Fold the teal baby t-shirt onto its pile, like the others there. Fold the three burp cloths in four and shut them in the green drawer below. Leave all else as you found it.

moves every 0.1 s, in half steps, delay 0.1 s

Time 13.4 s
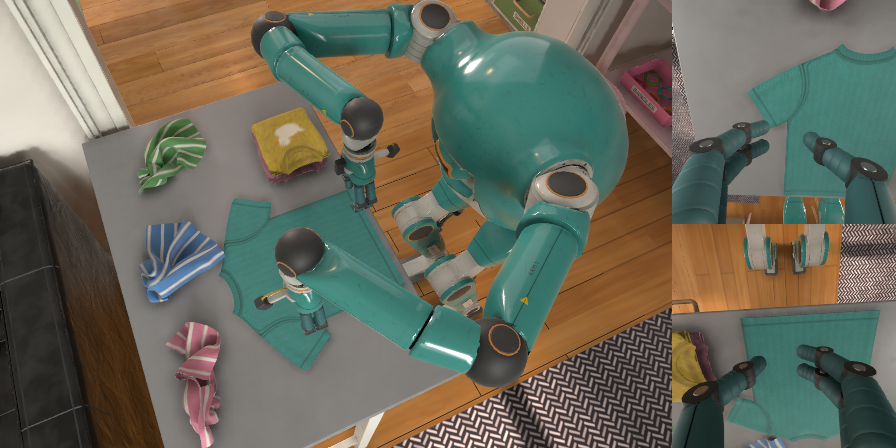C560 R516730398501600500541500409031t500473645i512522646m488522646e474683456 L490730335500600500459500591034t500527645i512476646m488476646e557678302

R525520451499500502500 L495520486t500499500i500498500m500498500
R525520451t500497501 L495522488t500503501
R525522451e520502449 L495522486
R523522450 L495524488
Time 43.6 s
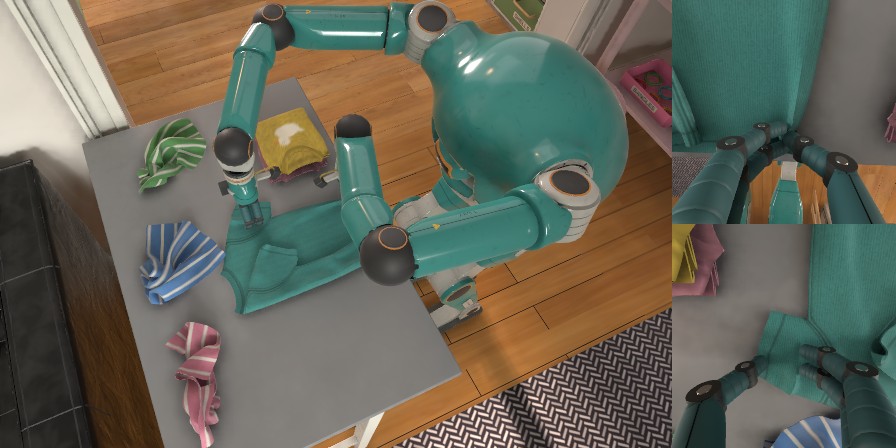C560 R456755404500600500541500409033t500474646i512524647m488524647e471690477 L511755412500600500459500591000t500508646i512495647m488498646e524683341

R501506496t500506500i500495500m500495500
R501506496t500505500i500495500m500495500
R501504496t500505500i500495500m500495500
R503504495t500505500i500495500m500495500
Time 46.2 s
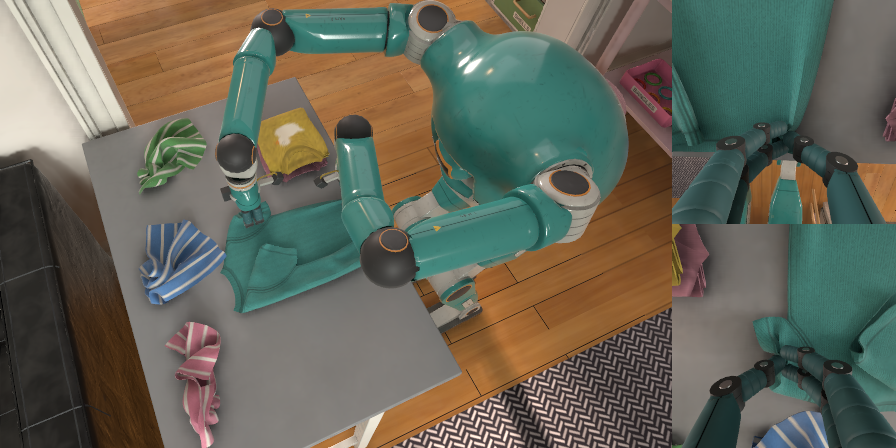C560 R457752400499600502541502409000t500493645i512504646m488504647e471688471 L511754412499600502459498591000t500507646i512495647m488499646e525682339

R506472485507500504500 L502488494507500504500
R507472483509500504500 L503490495509500504500
R509472480511500505500 L504490493513500506500
R510476478513500506500 L504492493513500506500
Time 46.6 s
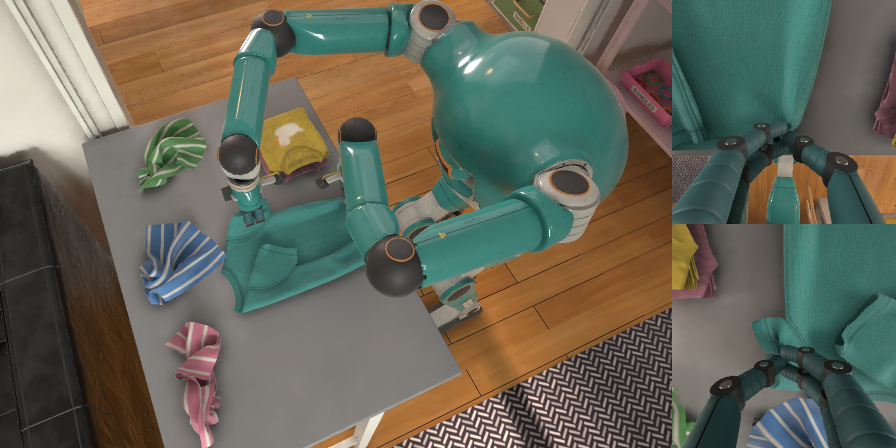C560 R459746397496600508541509409000t500493645i512504646m488504647e472685465 L512752411496600508459491591000t500507646i512495647m488499646e528682334

R511482476515500506500e511480449 L503494490513500506500e519498466
R511486474515500506500 L502494492515500506500
R511488474513500506500 L504496491515500506500
R511492474513500507500 L504498491515500506500
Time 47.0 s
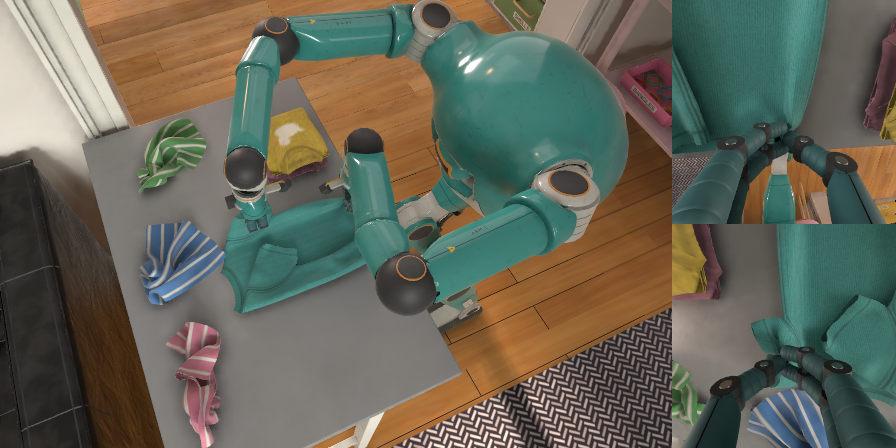C560 R461742392492598518540520411000t500493645i512504646m488504647e474682454 L512750410491598518460480589000t500507646i512495647m488499646e532683326

R513494473513500507500 L504498491515500506500
R513498473513500506500 L504500491517500507500
R513502473513500506500 L503502490517500507500
R514508469514500508500 L503502490517500507500
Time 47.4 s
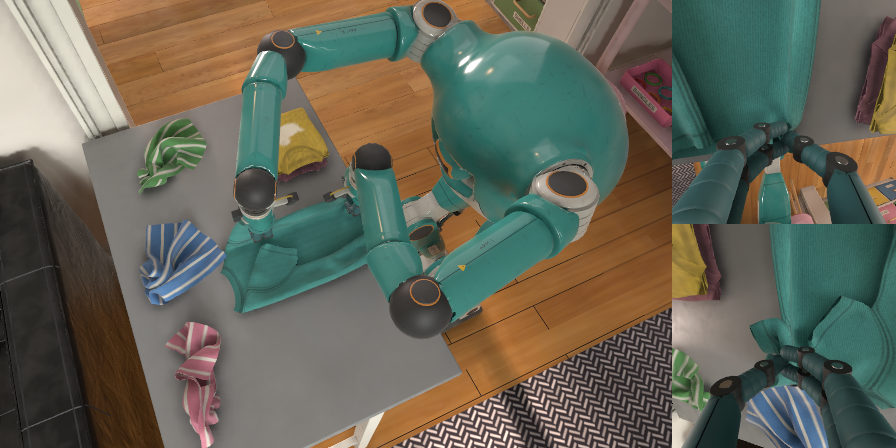C560 R464742386488595528539530413000t500493645i512504646m488504647e479681443 L513750408487595530461468586000t500507646i512495647m488499646e538686318

R514510469514500508500 L504502491516500508500
R512514470514500508500 L504504491516500508500
R511516474514500508500 L504506491517500507500
R511518476515500506500 L504506491517500507500
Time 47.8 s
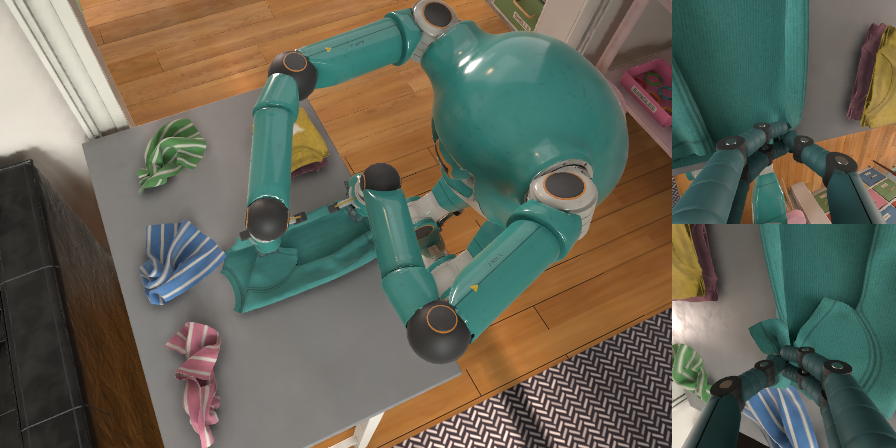C560 R466744380483591538537541417000t500493645i512504646m488504647e486684430 L514750406481589541463455582000t500507646i512495647m488499645e544690310

R510518478513500506500 L504506491517500507500
R509520482511500505500 L504506491517500507500
R508518486509500504500 L502506492513500506500
R504514491507500504500 L501506496509500504500
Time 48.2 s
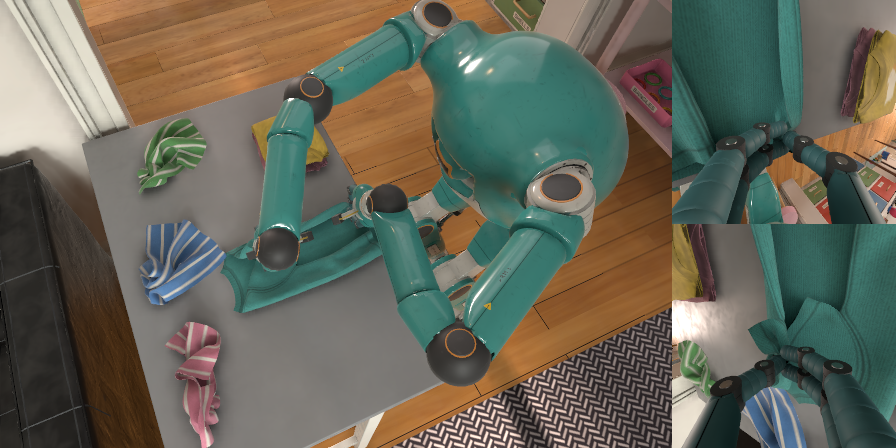C560 R468748376480586546535551421000t500493645i512504646m488504647e493688421 L515752404477583551466444575000t500507646i512495647m488499645e552695304

R502508494 L502504499505500503500
hold
hold
hold
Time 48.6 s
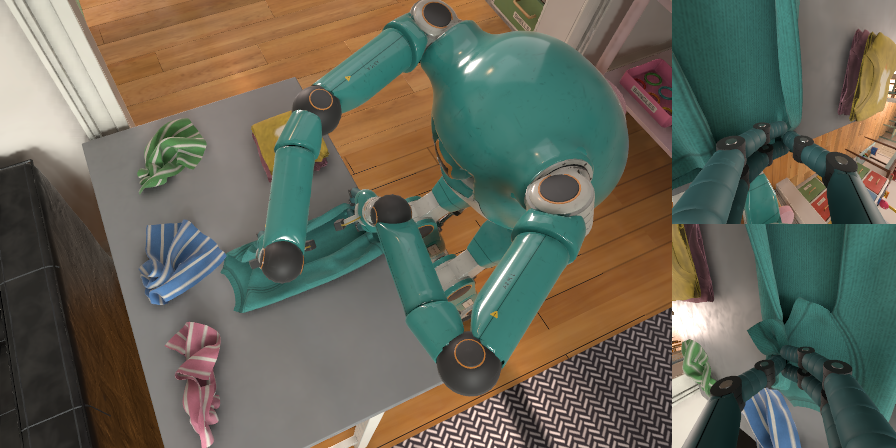C560 R469749375479585548535553423000t500493645i512504646m488504647e494689419 L515752404476581554467441574000t500507646i512495647m488499645e553696303

hold
R500498500498500499500t500523486i500482490m500482490 L498498499498500499500t500475485i500519490m500515491
R499498502494500498500t500509494i500496496m500496496 L498496499494500498500t500490493i500505496m500501497
R499496502491500496500t500486500i500516500m500517500 L499494502491500496500t500513499i500484500m500481501e480478513
R499494504487500494500t500474500i500523500m500525500e474486526 L499494502487500493500t500525500i500479500m500470501
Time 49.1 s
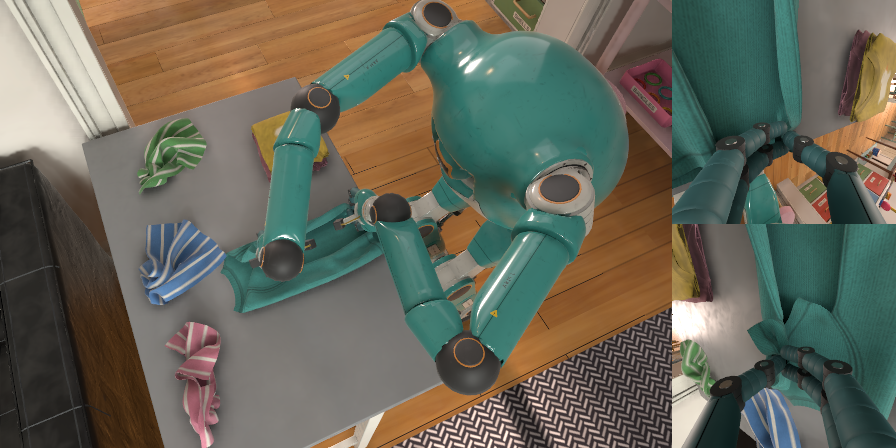C560 R469749375479586546535550421000t500493644i512506646m488505646e492688422 L515752404476582552466443575000t500507645i512494646m488498645e551694305

R497494505485500494500t500472501i500525501m500524501 L499494502485500494500t500528501i500476501m500471502
R497494505486500492500t500483500i500518500m500517500 L499492502483500493500t500517500i500482500
R498496506482500491500t500494500i500509500 L499492502480500491500t500506500i500490500m500493500
R498496508478500490500m500504500 L499494502476500489500
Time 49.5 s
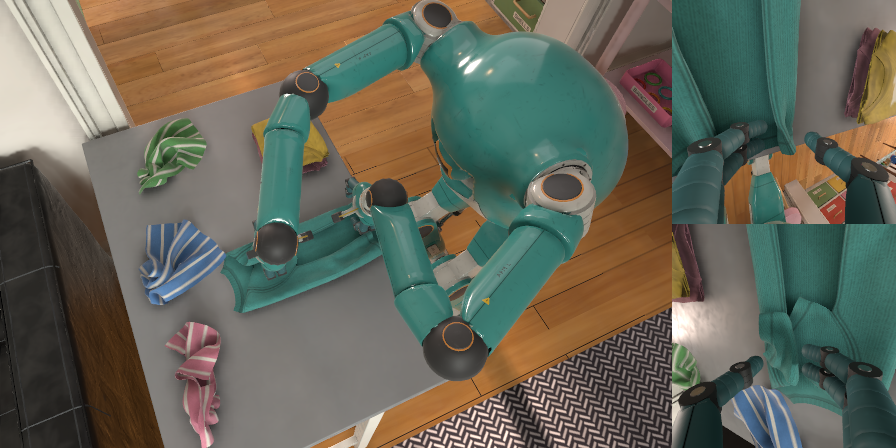C560 R468748376484592536537540416048t500466645i512531646m488531647e486686429 L515750404481589542464454581048t500534645i512469647m488468647e545688310

R497498510474500487500 L499496502472500488500
R497500510471500486500 L499496502469500486500
R497500512471500486500e465500569 L499496502467500485500
R497498512471500486500e469500568 L499496502465500484500
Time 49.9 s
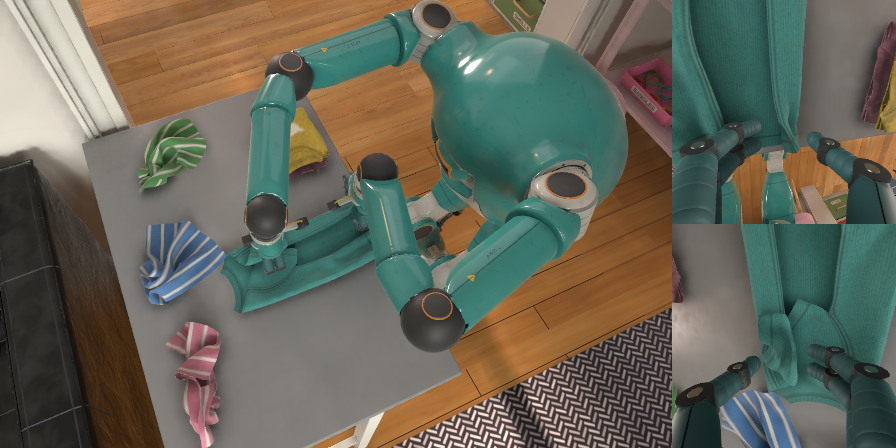C560 R468747377492598517540519410050t500466645i512533646m488533647e478685443 L515750404490597522460476588050t500534645i512467647m488467647e535682321

R499500510469500486500 L500496500465500484500
R499502510469500486500 L500498500467500485500
R499504510469500486500 L498498501466500487500
R499506510471498486500 L499498502466500487500
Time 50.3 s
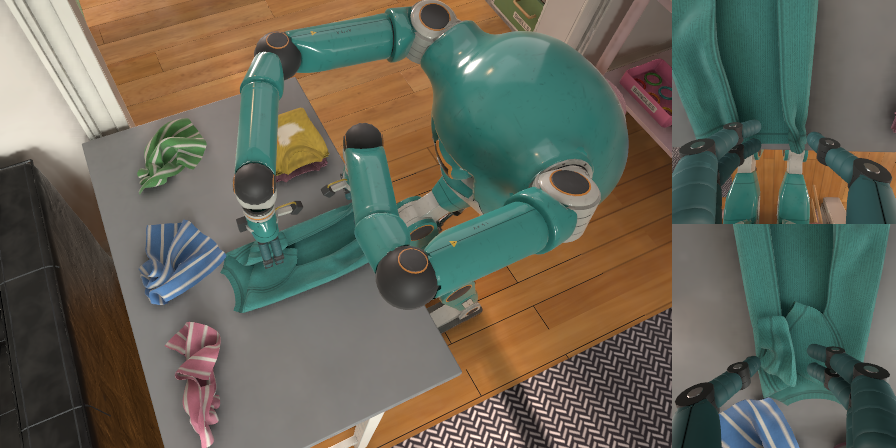C560 R468747379502600495541494409050t500466645i512533646m488533647e473688458 L515749404501600498459503591050t500534645i512467647m488467647e527677336

R500506508473498487500 L499496502469500486500
R500506506476500488500 L500498500472500488500
R500504506482500491500 L500500500479502492500
R501504504487500494500 L500500500487502494500
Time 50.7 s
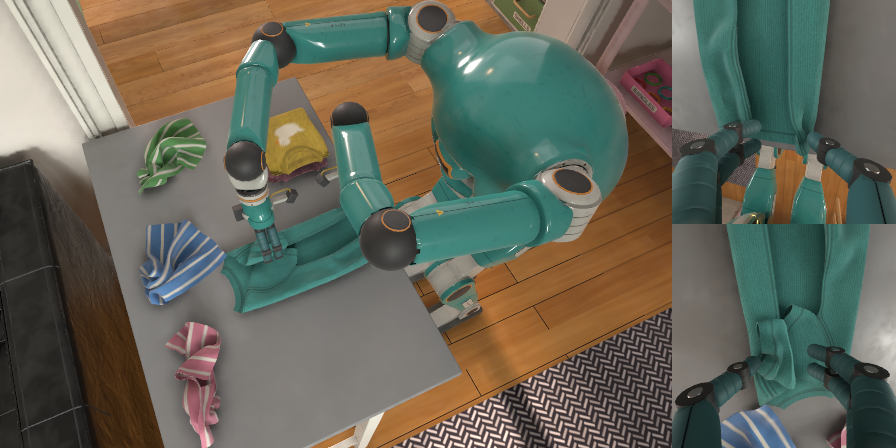C560 R468748380511596476540474412050t500466645i512533646m488533647e471693469 L515748403511596476460526588050t500534645i512467647m488467647e523675348

hold
hold
hold
hold
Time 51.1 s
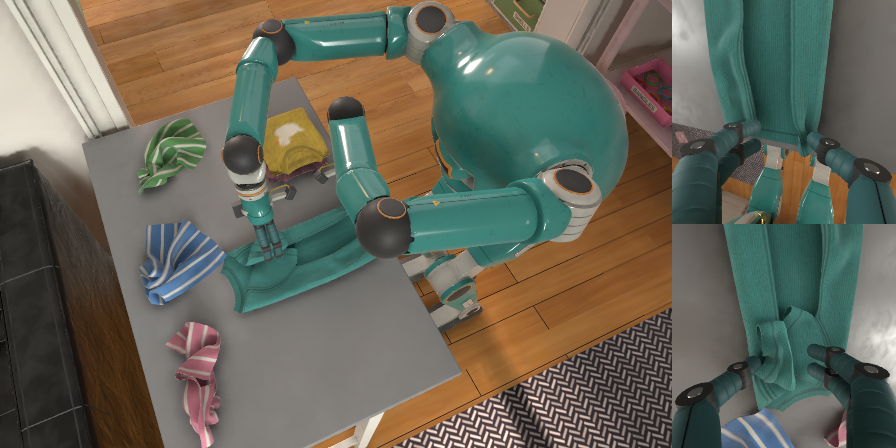C560 R468749380512595472539469413050t500466645i512533646m488533647e471694471 L515748403512595472461530587050t500534645i512467647m488467647e523675349

R503500497 L501500498
R504500493 L502502494
R506502485 L504502491
R509502482 L505502489e504494491
R510500478 L506502487e504492491
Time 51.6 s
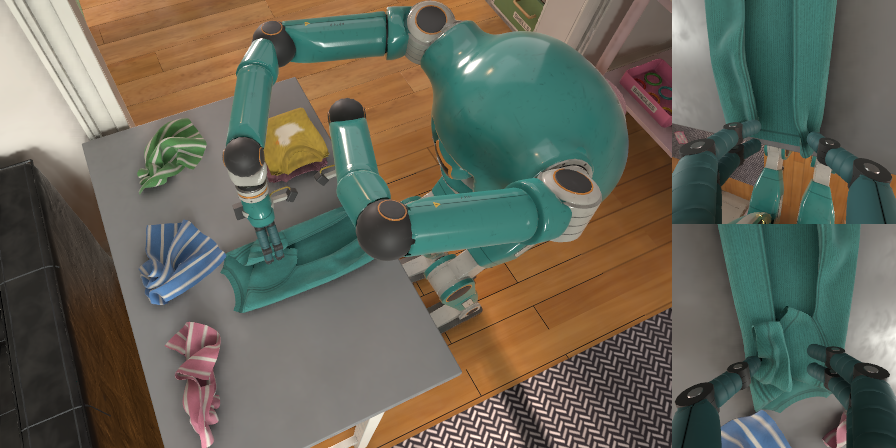C560 R469749378512595472539469413050t500466645i512533646m488533647e471695468 L516749402512595472461530587050t500534645i512467647m488467647e523675348

R510500478 L506502485
R511500476 L506504485
R509500473 L506504485
R509500473 L508504486
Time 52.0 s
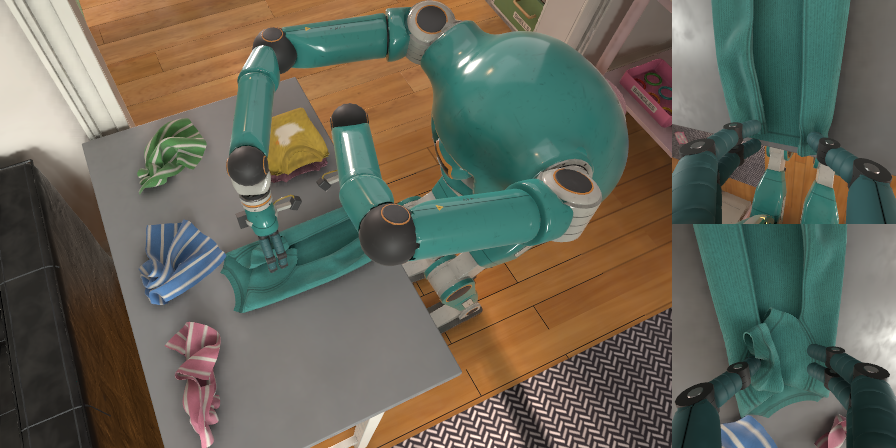C560 R472749373513595472539469413050t500466645i512533646m488533647e472695463 L517749399512595472461530587050t500534645i512467647m488467647e524675345

R509500473e505494474 L508504486
R511500474 L506504485
R510500472 L506504485
R510500472 L506502485
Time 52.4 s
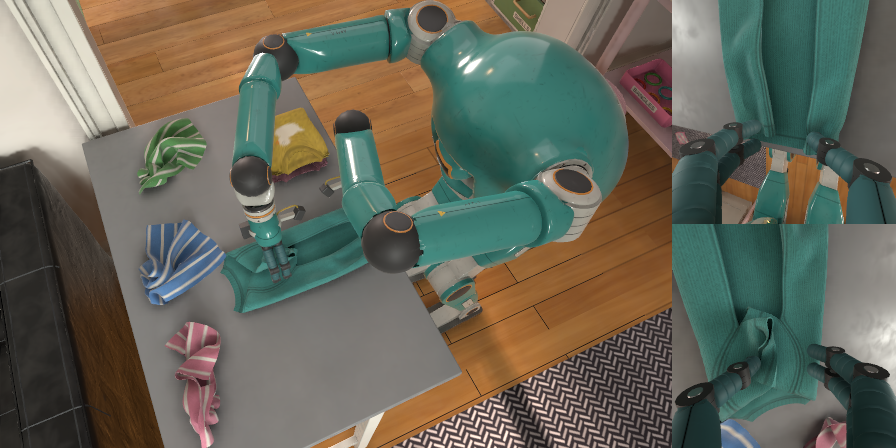C560 R474749367513595472539469413050t500466645i512533646m488533647e473694457 L519750396512595472461530587050t500534645i512467647m488467647e525675342

R512500472 L506502485
R511502474 L506502487
R508502477 L505502489
R507500483 L504500493
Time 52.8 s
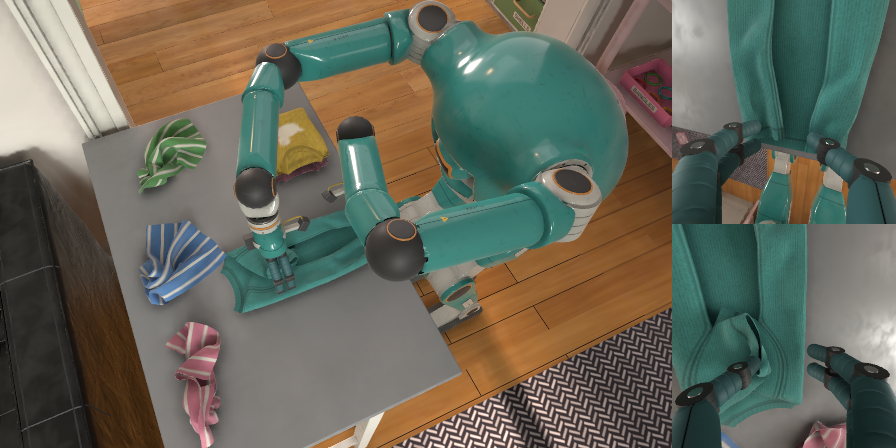C560 R476749362513595472539469413050t500466645i512533646m488533647e475695451 L520751393512595472461530587050t500534645i512467647m488467647e526675339

R505500489 L503500495
hold
R501500498
hold
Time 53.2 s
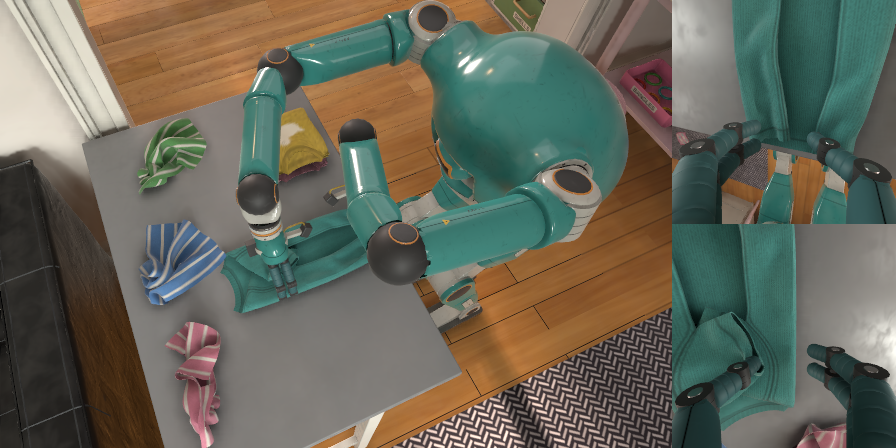C560 R477749360513595472539469413050t500466645i512533646m488533647e475695450 L520751392512595472461530587050t500534645i512467647m488467647e527675338

hold
R502500494t500504500i500496500m500496500 L500498500t500496500i500504500m500504500
R504500491m500495500 L501496498t500495500i500505500m500505500
R507498483t500505500i500496500m500495500 L502490494t500495500i500505500m500505500
R508496479t500505500i500496500m500496500 L502484492i500502500m500502500
R509492475t500506499i500496499m500496499 L503476490t500490497i500508498m500508498
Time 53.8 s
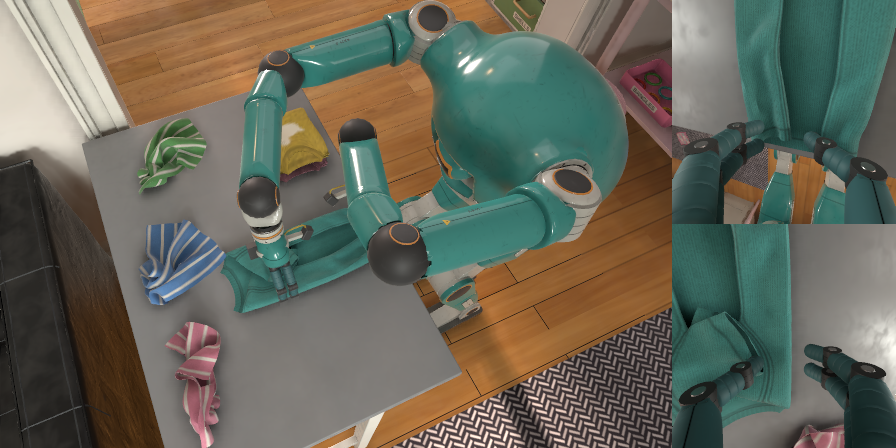C560 R478749357513595472539469413041t500470645i512529646m488528647e476695447 L521749391512595472461530587041t500529646i512472647m488472647e527674337

R509488475t500502500i500498500m500498500 L502468486t500496499i500503499m500503499
R505480481t500506499i500496500m500495499 L501468482t500491498i500508499m500508499
R502474486t500512497i500491499m500490498 L499474479t500504501i500498501m500498501
R498474493t500498501i500500501m500501501 L500482484
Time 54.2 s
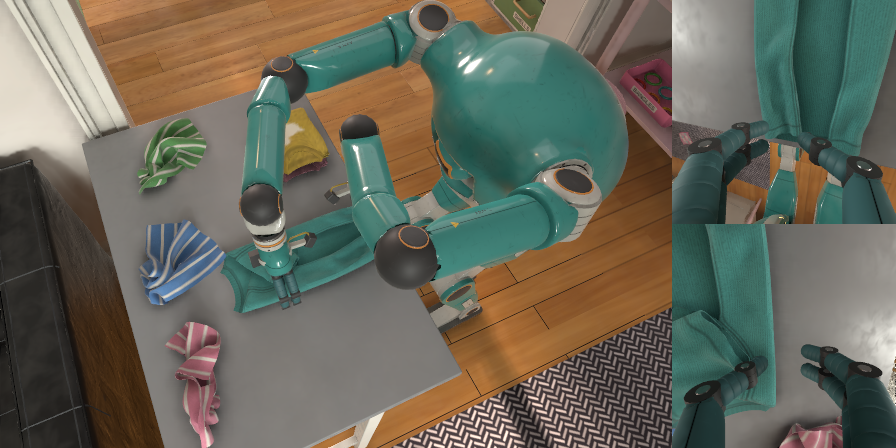C560 R479746352513595472539469413031t500476645i512525646m488524646e478693442 L521743388512595472461530587026t500521644i512478645m488478645e530670333

R497480497m500504501 L500488485500498500500
R492488506499496502500e498486501 L498492483502494501500t500502501
R488492515501488504500i500502500 L494494476503488503500
R481492526503480505500t500499500 L492492461507480506500
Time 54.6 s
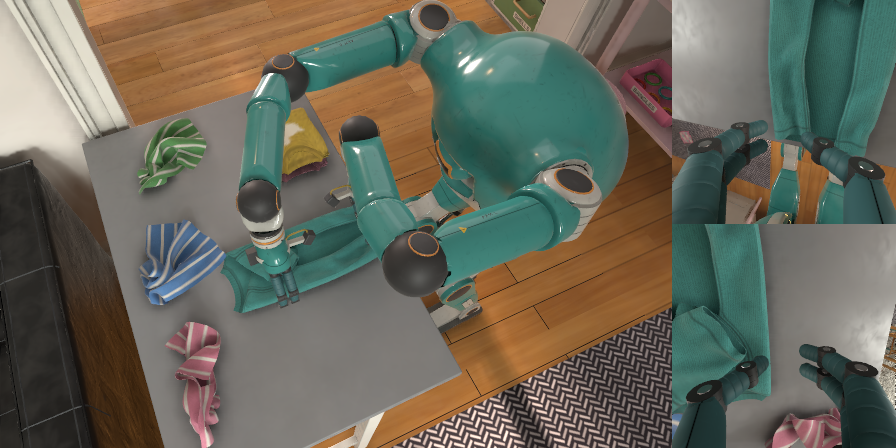C560 R478742353512595472541470414035t500473646i512525647m488525646e478690443 L521740384512596474458529586036t500527645i512474646m488474646e533669329

R474492535504474507500 L489488447510474509500
R470492535504472509500 L484486442513470512500
R469490537504470509500 L482488442513468512500e561494435
R472492536504468509500 L478490442513468512500
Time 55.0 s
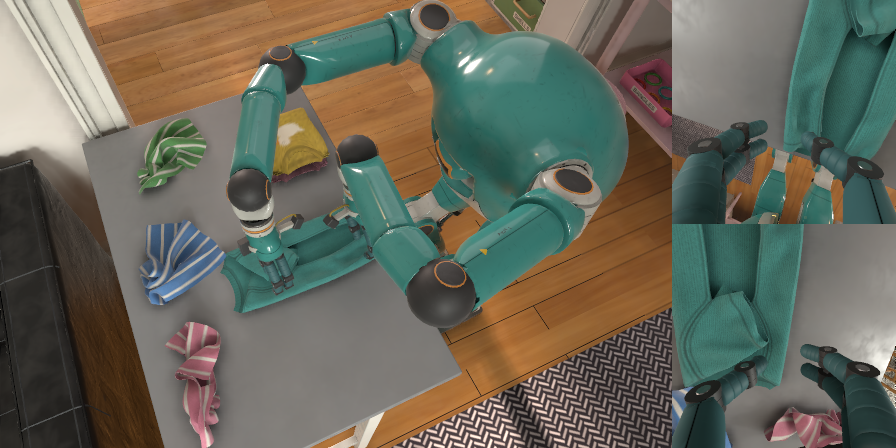C560 R472740360511597477559475423036t500473646i512526647m488526647e476689448 L518738373510598484440518578036t500527645i512474646m488474646e544668315

R472492534504468509500 L475490446511468511500
R473494530506468510500 L471492453513468512500
R472496526506470510500 L467494460513468512500
R473498524504468509500 L462498465512468509500
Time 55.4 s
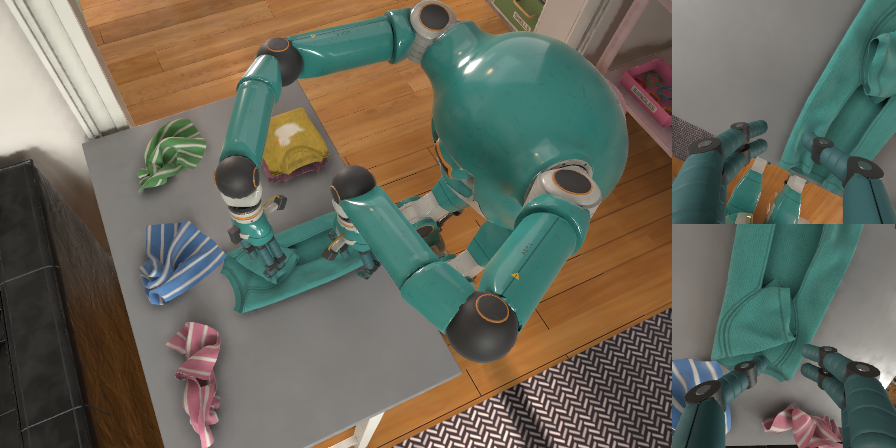C560 R466739367509598482577482439036t500473646i512526647m488526647e475688450 L512736363504600496422506563036t500527645i512474646m488474646e555669306

R475498522502468509500 L456498470509468506500
R476500521502468507500 L449500472507466504500
R476502519502466507500e499492504 L446502476506466502500e492502506
R475502516502466507500 L445502475506466502500
